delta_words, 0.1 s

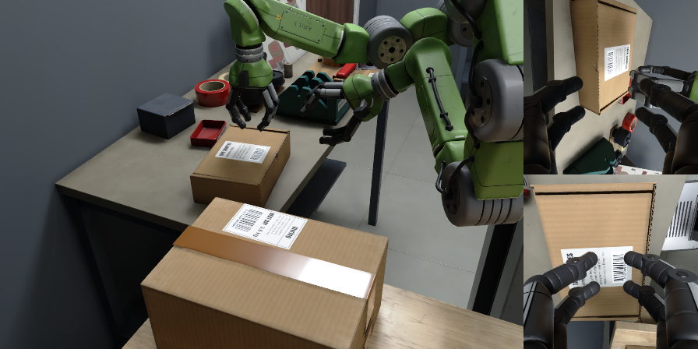R -44 521 1021, 0 100 0, 95 0 -30, 27, tips 19 -21 147, 18 22 147, -18 22 147, -18 -21 147. L 95 492 948, -78 57 24, -55 -82 17, 59, tips 18 37 146, 18 -38 147, -18 -37 147, -18 37 147. Base. Camera 665, -3 55 84, 100 5 0

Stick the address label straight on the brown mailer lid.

R right 1 up 12 away 18 tipaway 0 open 7t500496500i500503499m500503499r500496500 L right 0 open 1t500500500i500500500m500500500r500500500 B500500500
